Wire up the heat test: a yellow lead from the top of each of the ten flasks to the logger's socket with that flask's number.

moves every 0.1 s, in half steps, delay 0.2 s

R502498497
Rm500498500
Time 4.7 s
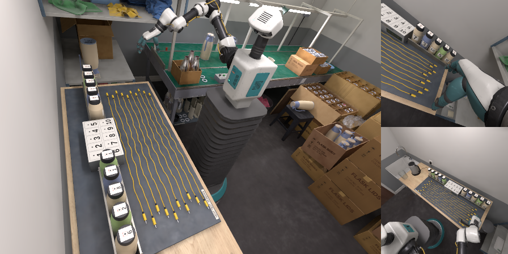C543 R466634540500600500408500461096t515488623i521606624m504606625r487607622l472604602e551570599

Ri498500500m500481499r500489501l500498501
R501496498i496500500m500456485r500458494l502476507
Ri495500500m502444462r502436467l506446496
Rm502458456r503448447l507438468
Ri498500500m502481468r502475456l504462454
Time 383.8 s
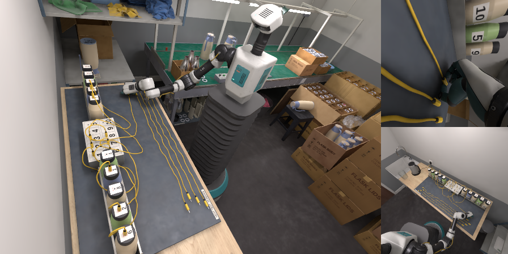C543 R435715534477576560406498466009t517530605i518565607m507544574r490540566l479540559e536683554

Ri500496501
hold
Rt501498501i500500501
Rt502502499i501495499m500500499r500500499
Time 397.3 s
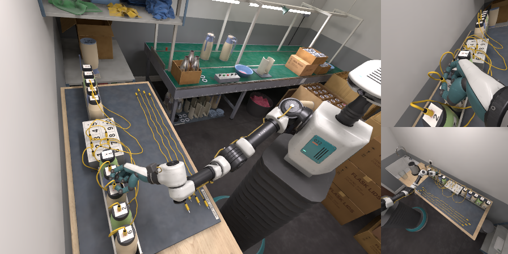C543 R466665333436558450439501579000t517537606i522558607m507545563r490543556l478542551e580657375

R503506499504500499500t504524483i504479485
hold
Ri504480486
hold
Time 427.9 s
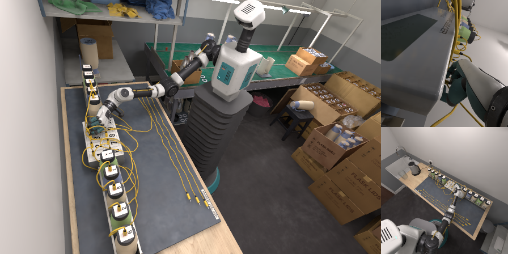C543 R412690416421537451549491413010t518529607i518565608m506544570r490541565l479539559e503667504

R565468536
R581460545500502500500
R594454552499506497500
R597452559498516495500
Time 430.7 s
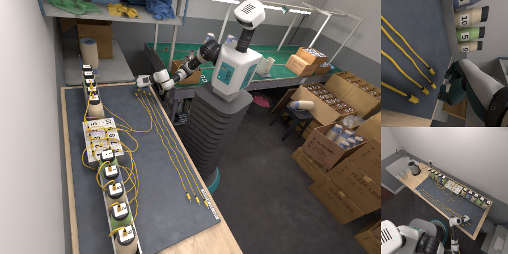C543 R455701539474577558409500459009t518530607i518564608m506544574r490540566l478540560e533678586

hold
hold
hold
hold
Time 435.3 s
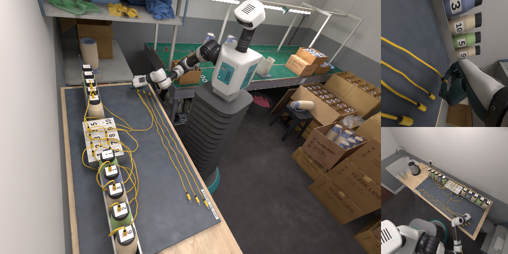C543 R448700534468583545411489456001t518536606i519558607m507545563r490543556l478542551e527673590

R466466450450524508500
R462470449450524506500
R462472449450522506500
R464468449450522506500
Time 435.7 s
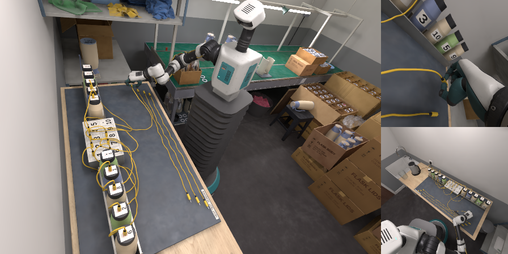C543 R441693525468593519406472479001t518536606i519558607m507545563r490543556l478542551e518665592

R466462455451522505500
R469452458451522505500
R473446464450520502500t500506497
R477442465450520502500
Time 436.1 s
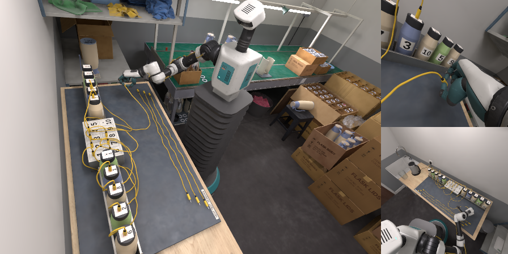C543 R433686514465593491406466505001t518536606i519558607m507545563r490543556l478542551e516671583

R478440468451520500500
R479438470449520499500
R482434474449520499500
R484434475449518497500
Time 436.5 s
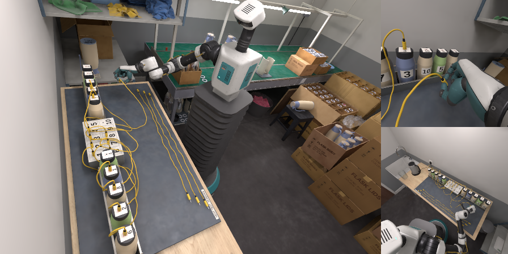C543 R428674506462585463409472531001t517536606i519558608m507545563r490543556l478542551e511669581

R484436475450516496500
R485442477455514495500
R488450480463512496500
R491460484473510498500
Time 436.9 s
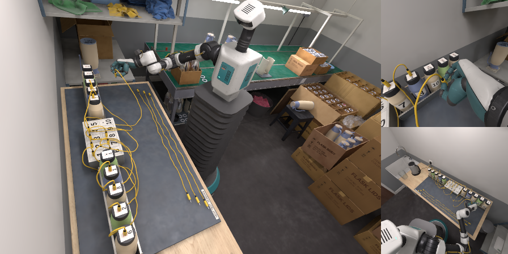C543 R424660501457568441414489549001t517536606i519558608m507545563r490543556l478542551e505663581

R494468487481506499500
R499482491
hold
hold
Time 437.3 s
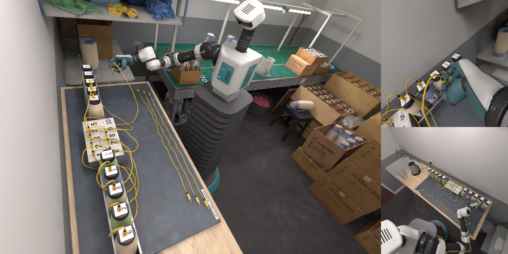C543 R422653498454557432417500555001t517536606i519558608m507545563r490543556l478542551e502662579

hold
hold
hold
hold
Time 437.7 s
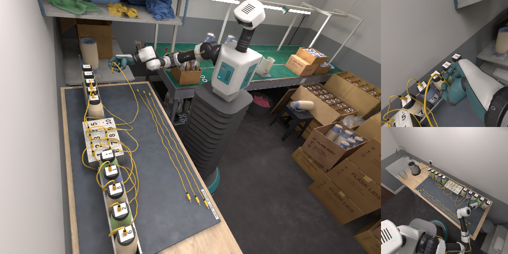C543 R422653498454557432417500555001t517536606i519558608m507545563r490543556l478542551e502662579

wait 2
B500502500
B502507500
B503515500
B505523500
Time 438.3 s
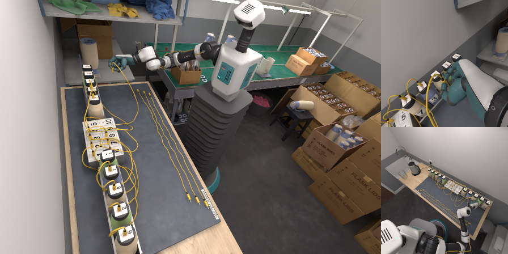C543 R422653498455557432417500555001t517536606i519558608m507545563r490543556l478542551e502662579

B507530499
B508537499
B509543499
B511550500
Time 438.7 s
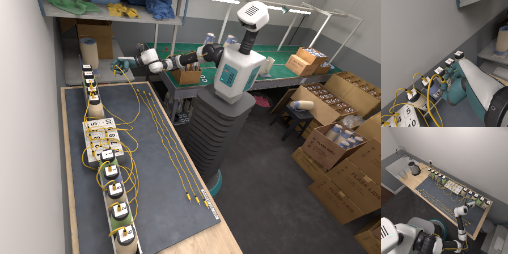C543 R427653491455557432417500555001t517536606i519558608m507545563r490543556l478542551e507662570

B512555500
B513559499
B514562499
B514566499
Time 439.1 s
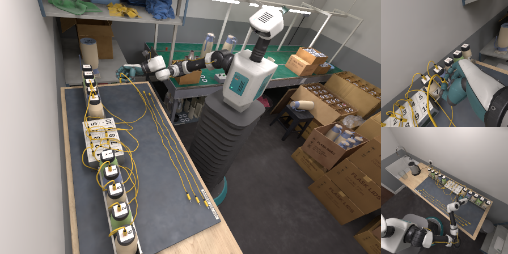C543 R439653473454557432417500555001t517536606i519558608m507545563r490543556l478542551e520662553

R500498496 B514567499
B515568499
B515570499
B515568499
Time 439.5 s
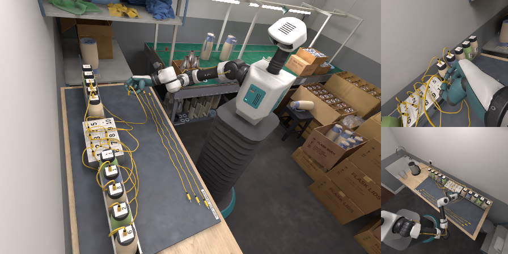C543 R456653449454557432417500556001t517536606i519558608m507545563r490543556l478542551e536662529

B515566499
B514564499
B512560499
B512556499
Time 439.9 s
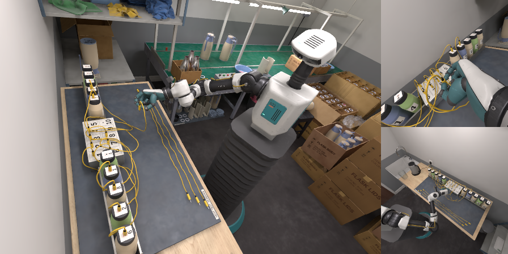C543 R473653423454557432417500556001t517536606i519558608m507545563r490543556l478542551e553662504

B511551500
B510546500
B509540499
B507533499
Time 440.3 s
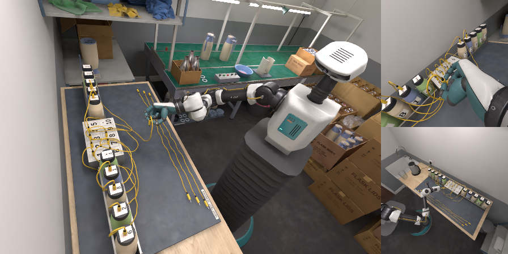C543 R487653402454557432417500556001t517536606i519558608m507545563r490543556l478542551e567661483

B505526500
B504519500
B503511500
hold
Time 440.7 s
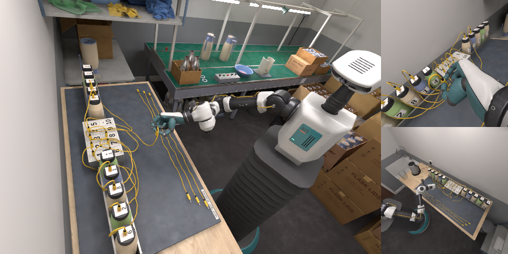C543 R495653389454557432417500556001t517536606i519558608m507545563r490543556l478542551e576661471

hold
hold
hold
R507494492500500500500
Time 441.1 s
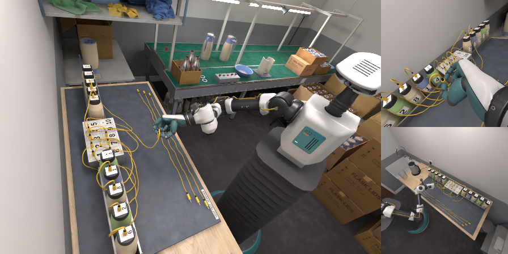C543 R496653387454557432417500556001t517536606i519558608m507545563r490543556l478542551e577661468

hold
hold
hold
hold
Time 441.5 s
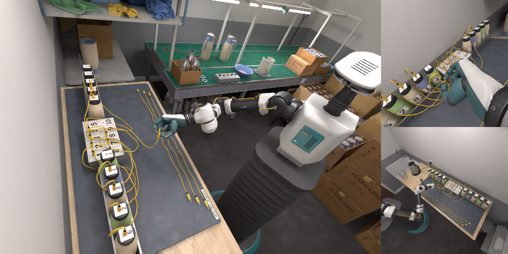C543 R497653387454557432417500556001t517536606i519558608m507545563r490543556l478542551e578662467

hold
hold
R485496490500506500500
R464496482500514500500
